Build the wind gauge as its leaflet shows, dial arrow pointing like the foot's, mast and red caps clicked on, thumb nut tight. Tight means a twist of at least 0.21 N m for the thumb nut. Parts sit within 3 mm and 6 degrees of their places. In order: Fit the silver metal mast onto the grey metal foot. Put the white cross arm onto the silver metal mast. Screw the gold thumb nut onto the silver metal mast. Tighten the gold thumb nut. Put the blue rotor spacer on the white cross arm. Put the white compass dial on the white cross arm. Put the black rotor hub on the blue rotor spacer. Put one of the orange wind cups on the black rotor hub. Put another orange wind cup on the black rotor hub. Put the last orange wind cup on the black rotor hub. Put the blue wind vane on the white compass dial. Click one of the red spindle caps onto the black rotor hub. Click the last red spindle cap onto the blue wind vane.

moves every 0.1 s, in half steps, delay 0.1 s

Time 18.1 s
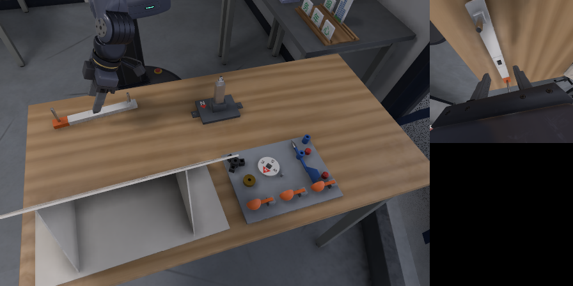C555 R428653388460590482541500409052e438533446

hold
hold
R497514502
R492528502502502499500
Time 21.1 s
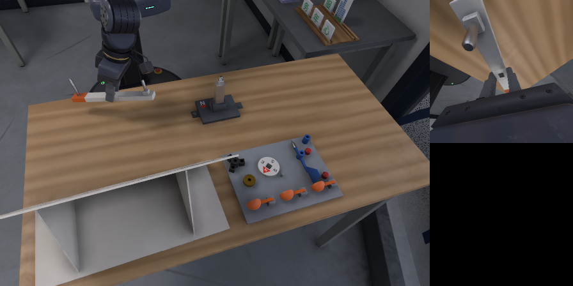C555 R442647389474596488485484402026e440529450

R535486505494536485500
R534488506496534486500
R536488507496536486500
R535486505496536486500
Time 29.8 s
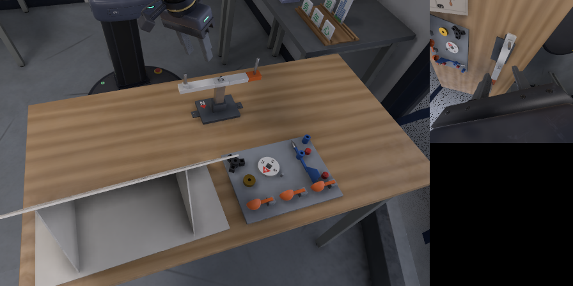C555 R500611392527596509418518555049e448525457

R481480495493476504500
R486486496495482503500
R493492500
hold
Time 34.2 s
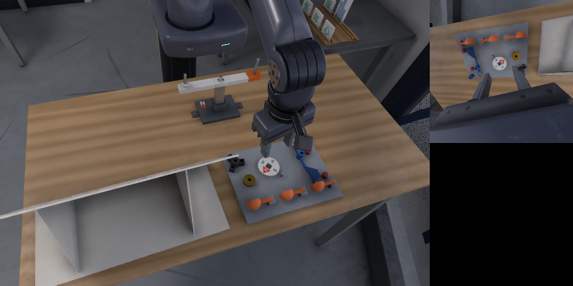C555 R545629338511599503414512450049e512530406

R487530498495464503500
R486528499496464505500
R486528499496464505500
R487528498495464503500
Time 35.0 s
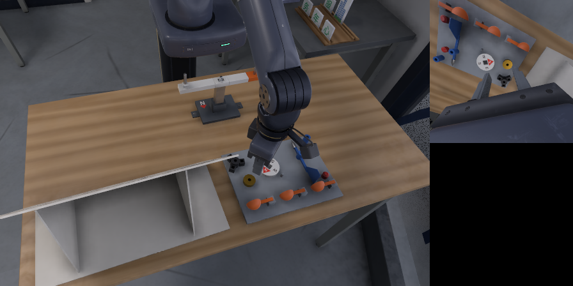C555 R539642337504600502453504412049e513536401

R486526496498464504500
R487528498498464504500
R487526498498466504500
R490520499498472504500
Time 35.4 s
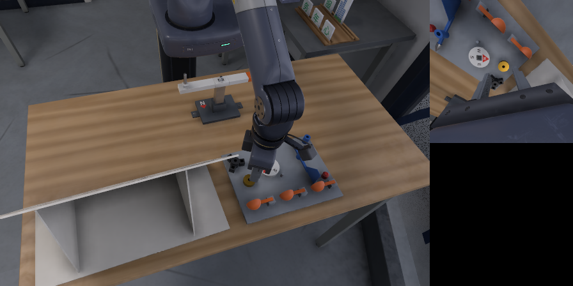C555 R537649336501600501479501402049e514539399

R493514500499482503500
hold
R498500501500498500500
hold
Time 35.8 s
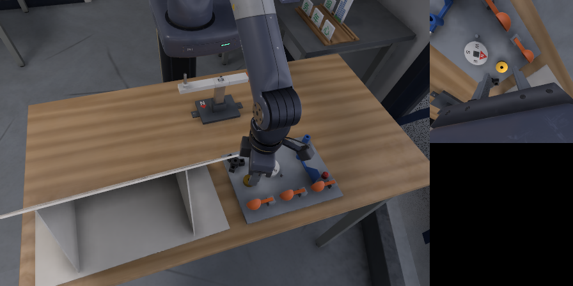C555 R536652335500600501490501400049e514541397

hold
R497512502
R496528500
R496538500499498498500
R497540502497498499490
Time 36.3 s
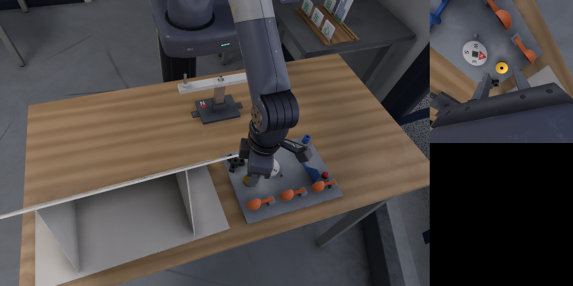C555 R535655335500600501490501400049e514543396

R499534503
R499524503500500500500
R498512501
hold
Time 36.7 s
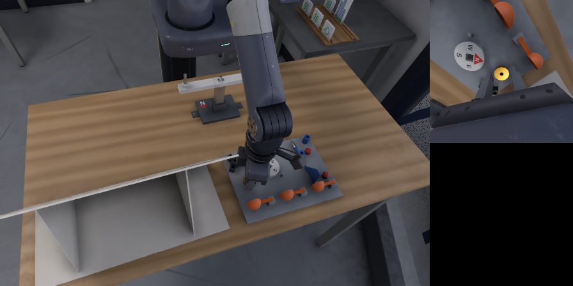C555 R535662335500600500491500400039e515547394

hold
R498498501500500500461
hold
hold
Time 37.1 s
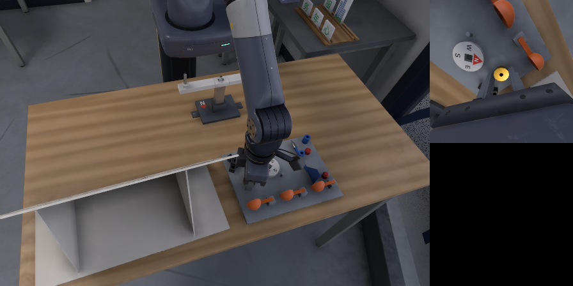C555 R535663335500600500491500400031e515547394

hold
hold
hold
R499482503
R498462508
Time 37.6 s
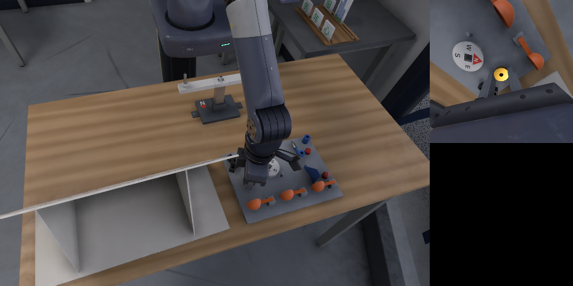C555 R535662335500600500491500400029e515547394

R494440522500498500500
R488428539500494500500
R478428561500492500500
R471436582500492500500
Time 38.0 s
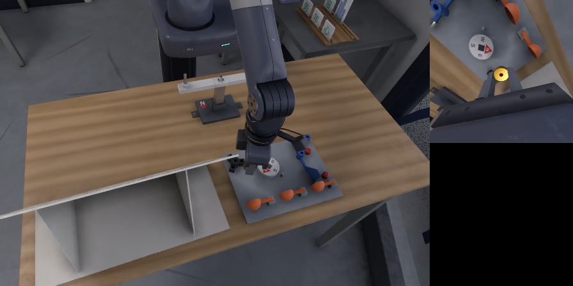C555 R533649341500600500494500400029e513537400

R468446593500490500500
R468450600503490501500
R469454602503490501500
R468454600500488500500
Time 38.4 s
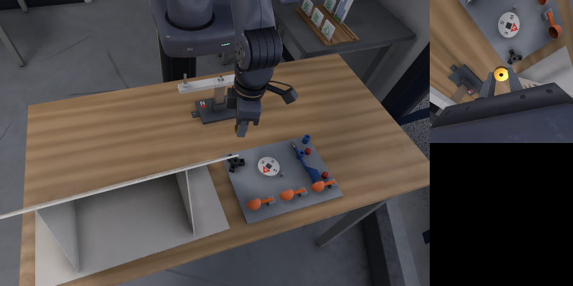C555 R527638362500600500501500400029e508521415

R466454601500488500500
R468454600503490501500
R468456600503490501500
R469462594503490501500
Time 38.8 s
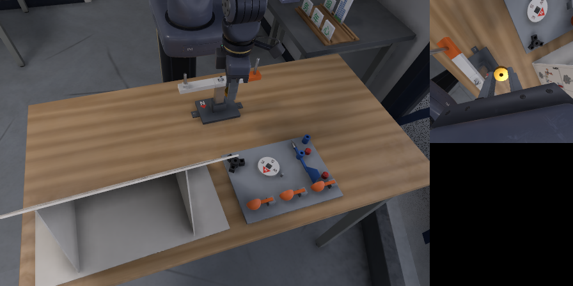C555 R520629383500600500509500400029e502508433

R475482577500492500500
R483504554500494500500
R490514527
R495514507
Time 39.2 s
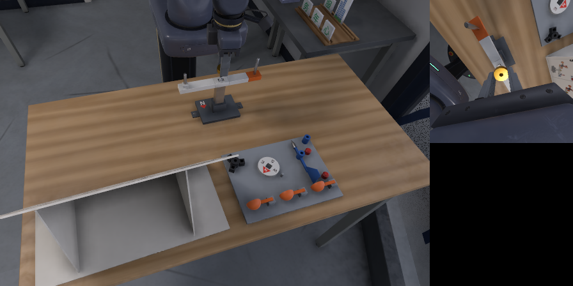C555 R515626398500600500515500401029e497503448

hold
hold
R500498500
hold
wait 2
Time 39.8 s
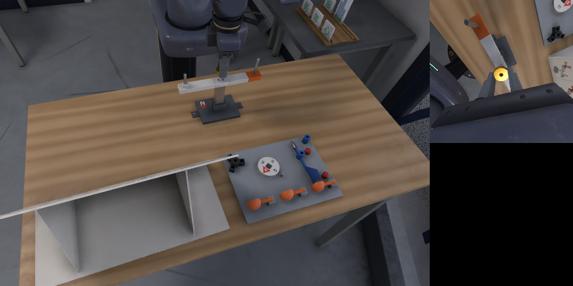C555 R515628398500600500515500401029e497503447

R499500498
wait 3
R498500501
R498504501499500503500
R498506501
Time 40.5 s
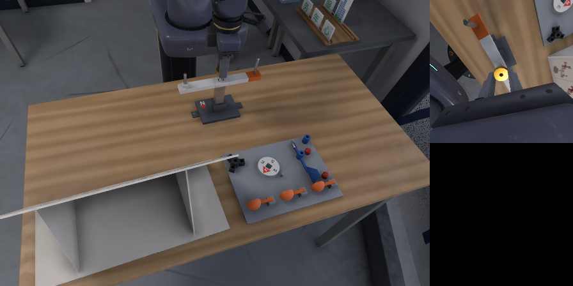C555 R515628398500600500515500401029e497503447

R498508501
R498508501
R500508500
R500508500
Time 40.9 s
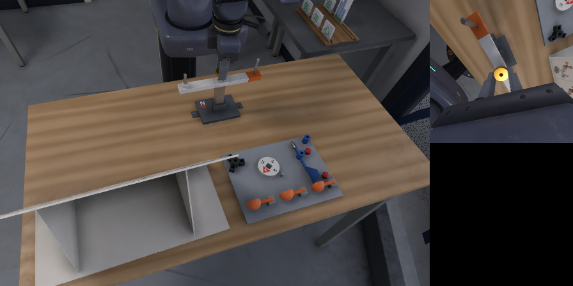C555 R515630398499600500515500401029e498504445

R498510501
R498500501
hold
R500494500
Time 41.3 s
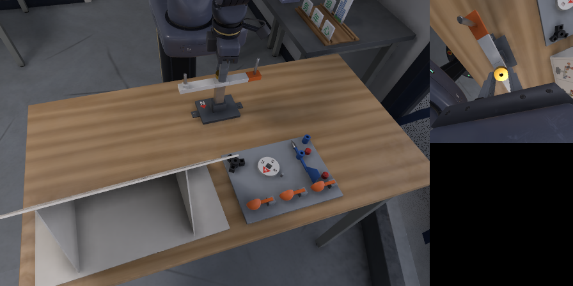C555 R515631398499600500515500401029e499504444

hold
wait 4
R498500501
R498502501501500502500
R498506501
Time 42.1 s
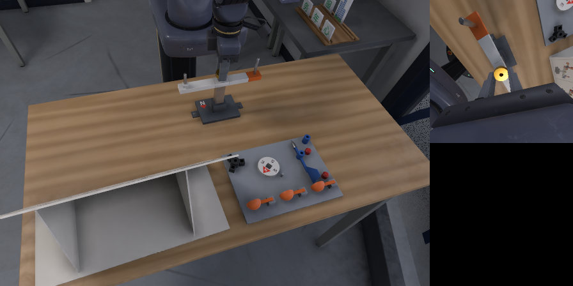C555 R515631398499600500515500401029e498504444

R500508500
R500510500
hold
R500500500
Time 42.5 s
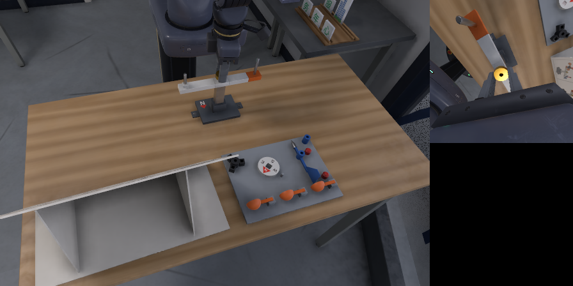C555 R515632398498600500515501401029e499505443

hold
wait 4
R500500500500500500508
hold
R500500500499502498500
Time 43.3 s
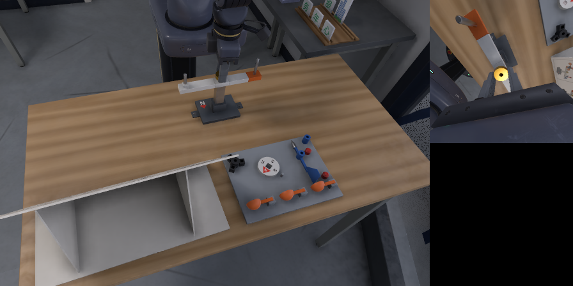C555 R515632398498600500515501401029e499505443

R500500500499534498500
R500500500497574499500
R500500500497596499500
R499500498497602499500
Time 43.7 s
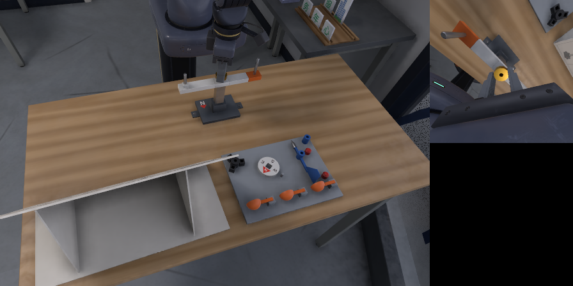C555 R515632398498600500479499402029e499505443

R499500498497602499500
R499500498497602499500
R499500498497600499500
R499500498496602500500
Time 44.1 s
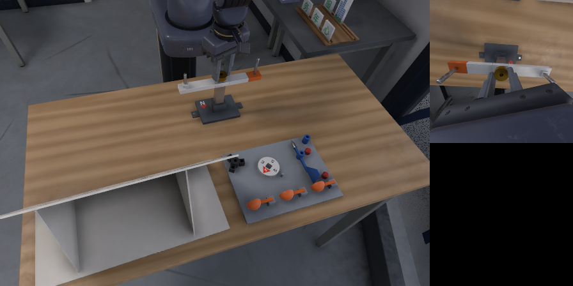C555 R515632398498600500418499443029e499505443

R499500498497604502500
R499500498498600501500
R497500499497602499500
R497500499497600499500
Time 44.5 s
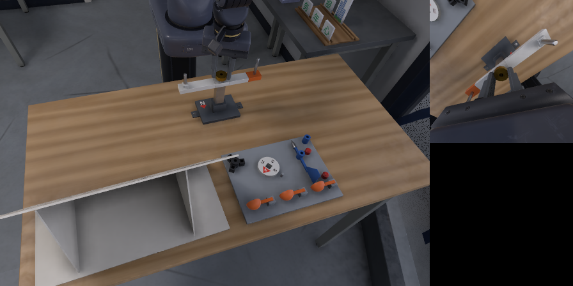C555 R515632398498600500401497517029e499505443

R497500499497578499500
R497500499498554501500
R497500499498538501500
R497500499498534501500
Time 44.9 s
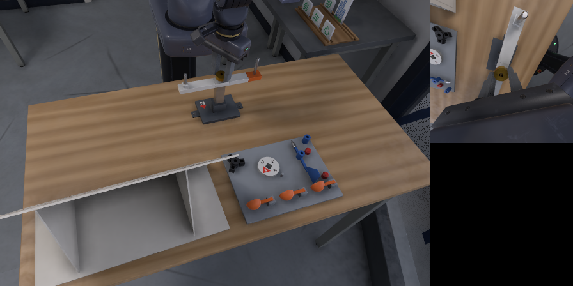C555 R515632398498600500423498564029e499505443

R497500499498532501500
R497500499500532500500
R497500499500534500500
R497500499498534501500
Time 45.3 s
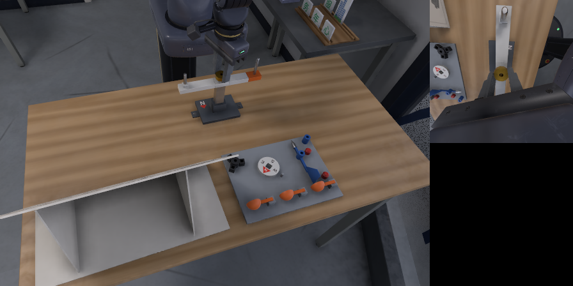C555 R515632398498600501441498581029e499505443

R497500499498534501500
R497500499498534501500
R497500499498532501500
R497500499497532499500
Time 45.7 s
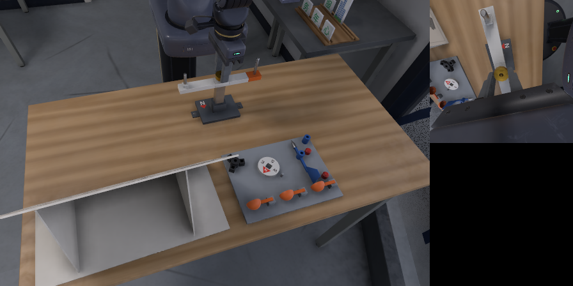C555 R515632398497600501464498593029e499505442

R497500499499534498500
R497500499500534500500
R497500499498532501500
R497500499498532501500
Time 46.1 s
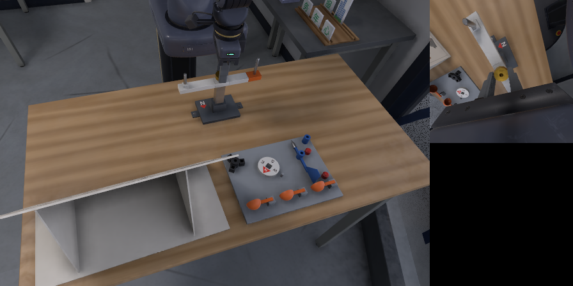C555 R515632398498600501488499599029e499505442

R497500499498534501500
R497500499498536501500
R497500499498556501500
R497500499497582499500
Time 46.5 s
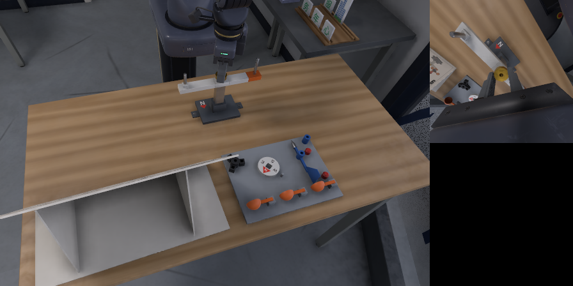C555 R515632398497600501516500599029e499505442

R497500499497598499500
R497500499497598499500
R497500499498570501500
hold
